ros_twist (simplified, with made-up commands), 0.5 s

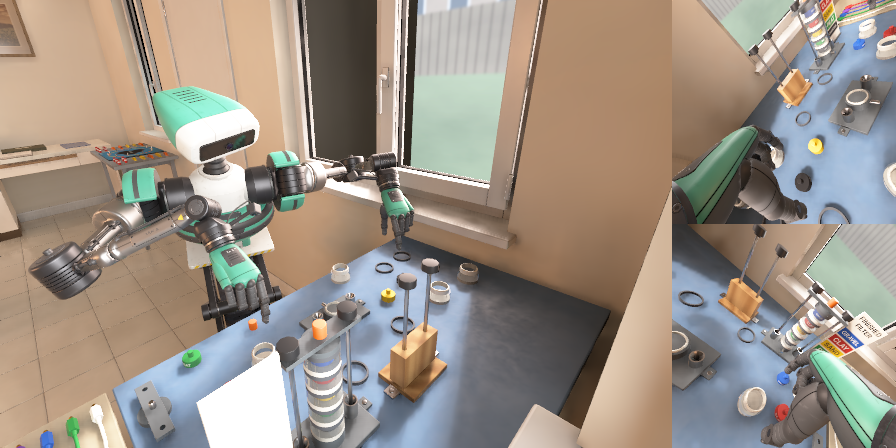R 546 1 150, 1 0 -100, 93 37 1, 56, tips 15 -2 124, 16 95 125, 6 43 75, -10 40 66, -21 39 60. L 399 421 146, 0 -1 -100, -99 11 0, 56, tips 15 2 124, 16 -95 125, 6 -44 74, -10 -40 67, -21 -39 60. Base. Camera 1146 -37 583, -85 33 -41, 38 92 -5

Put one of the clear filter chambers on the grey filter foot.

right_twist: {linear: {x: 0.016, y: 0.014, z: -0.137}, angular: {x: -0.01, y: 0.00, z: 0.08}}
right_gripper: {position: 0.048}
right_thumb: {thumb_x: 0.000, thumb_y: 0.006, thumb_z: 0.000}
right_index: {index_x: 0.000, index_y: -0.006, index_z: 0.000}
right_middle: {middle_x: 0.000, middle_y: 0.000, middle_z: -0.002}
right_ring: {ring_x: 0.000, ring_y: 0.001, ring_z: 0.000}
right_little: {little_x: 0.001, little_y: 0.000, little_z: -0.002}
left_twist: {linear: {x: 0.026, y: 0.049, z: -0.139}, angular: {x: 0.00, y: -0.01, z: 0.55}}
left_gripper: {position: 0.022}
left_thumb: {thumb_x: 0.000, thumb_y: -0.037, thumb_z: 0.000}
left_index: {index_x: 0.000, index_y: 0.042, index_z: 0.000}
left_middle: {middle_x: 0.000, middle_y: 0.000, middle_z: 0.000}
left_ring: {ring_x: 0.000, ring_y: 0.000, ring_z: 0.000}
left_little: {little_x: 0.000, little_y: 0.000, little_z: 0.000}
cmd_vel: {linear: {x: 0.000, y: 0.000}, angular: {z: 0.000}}
